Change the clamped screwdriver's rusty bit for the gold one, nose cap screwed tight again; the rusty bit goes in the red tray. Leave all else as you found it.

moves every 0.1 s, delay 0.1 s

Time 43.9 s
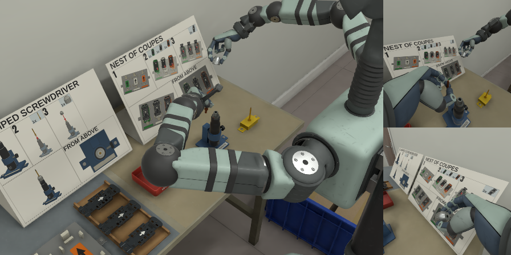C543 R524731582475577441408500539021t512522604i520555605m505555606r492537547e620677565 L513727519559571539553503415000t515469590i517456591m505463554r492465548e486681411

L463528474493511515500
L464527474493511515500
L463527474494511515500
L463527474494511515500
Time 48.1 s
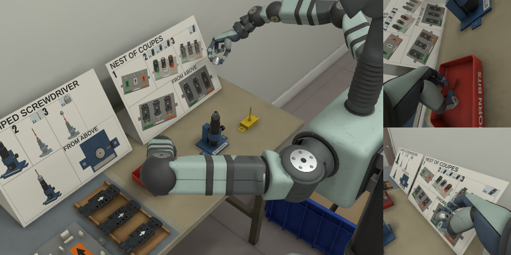C543 R524731582475577441408500539021t512522604i520555605m505555606r492537547e620677565 L475774494483599498513500401007t515475591i515448592m505463557r492466551e485687411

Lm500500502
Lm500500502
hold
hold
L501494499m500500501
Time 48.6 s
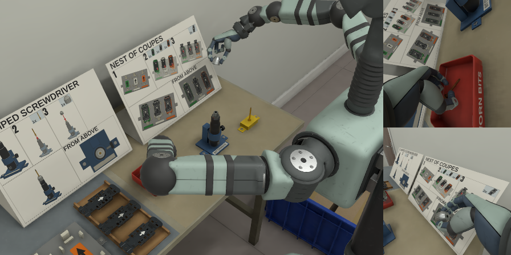C543 R524731582475577441408500539021t512522604i520555605m505555606r492537547e620677565 L475774494483599498513500401008t514476591i515446592m505463562r492466555e485687411

L501488499
L501478500
L501471502
L506467507500500499500
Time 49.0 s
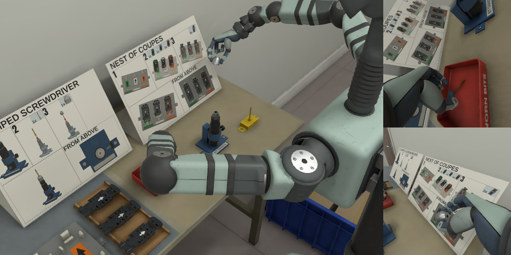C543 R524731582475577441408500539021t512522604i520555605m505555606r492537547e620677565 L475766494483599498513500401008t514476591i515446592m505464562r492466555e486683409

L512469514500500497500
L519472526500500496500e501488521
L526475535501500494500
L530476539501500493500
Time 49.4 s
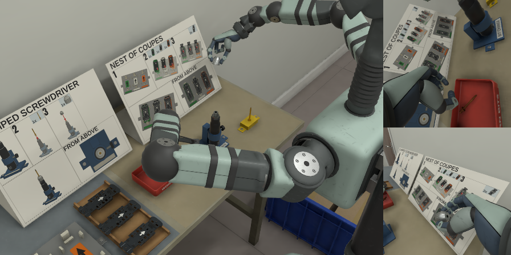C543 R524731581475577441408500539021t512522604i520555605m505555606r492537547e620677565 L481755502487599498513500401008t514476591i515446592m505464562r492466555e486678413

L530475540501500493500
L530475540501500493500
L531477540501500493500
L532478540502500492500e509496537
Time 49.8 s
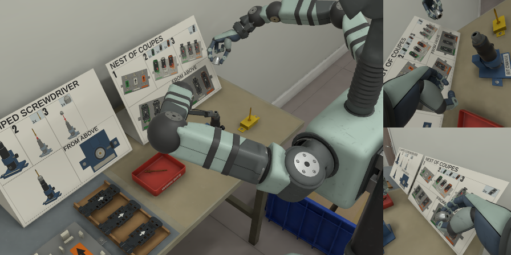C543 R524731582475577441408500539021t512522604i520555605m505555606r492537547e620677565 L494745518498600499513500401008t514476591i515446592m505464562r492466555e489672428

L533480539502500492500
L535484537502500491500
L538487537501500491500
L541493534501500492500
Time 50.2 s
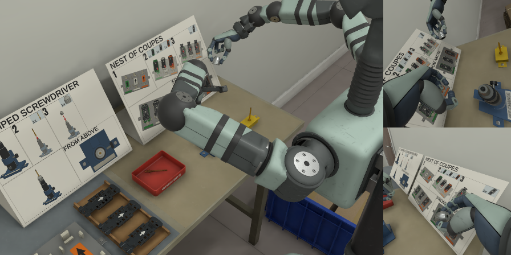C543 R524731582475577441408500539021t512522604i520555605m505555606r492537547e620677565 L511738537512599501512500401008t514476591i515446592m505464562r492466555e495670446

L543500531501500494500
L546509525502500495500e514513531
L546517519502500495500e512519528
L543524514501500494500
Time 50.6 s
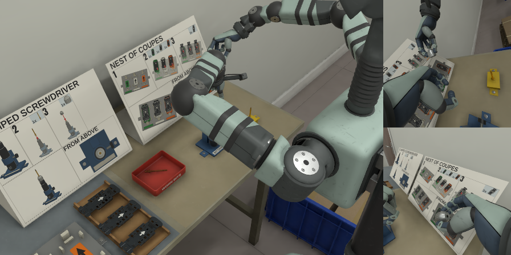C543 R524731582475577441408500539021t512522604i520555605m505555606r492537547e620677565 L528740547519598502512500401008t514476591i515446592m505464562r492466555e500672456

L539527511501500494500
L531529507
L523531504
L516531502
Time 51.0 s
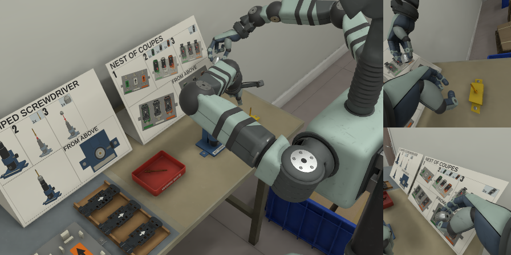C543 R524731582475577441408500539021t512522604i520555605m505555606r492537547e620677565 L543751551525597503512499401008t514476591i515446592m505464562r492466555e505680465

L512530500
L507524499
L504515499
L502506499
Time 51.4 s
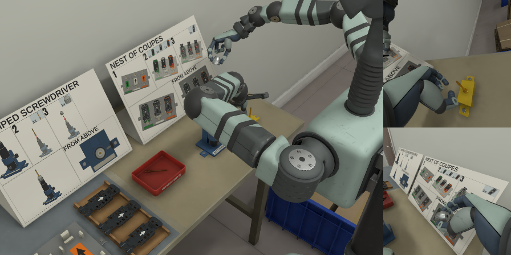C543 R524731582475577441408500539021t512522604i520555605m505555606r492537547e620677565 L548763552525597503512500401008t514476591i515446592m505464562r492466555e508688469

hold
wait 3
L499499498
hold
hold
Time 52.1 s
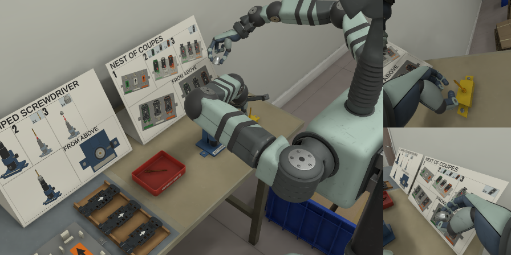C543 R524731582475577441408500539021t512522604i520555605m505555606r492537547e620677565 L548764552525597503512500401008t514476591i515446592m505464562r492466555e508688469

L500499498
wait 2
L503501499
L506502499
L510504499e503509503
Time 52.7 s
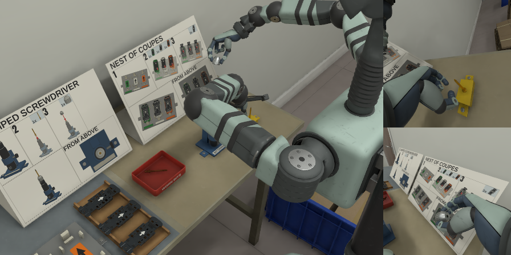C543 R524731582475577441408500539021t512522604i520555605m505555606r492537547e620677565 L548764552525597503512500401008t514476591i515446592m505464562r492466555e508689470

L511504499e504509505
L510504499
L507503499
L505502499
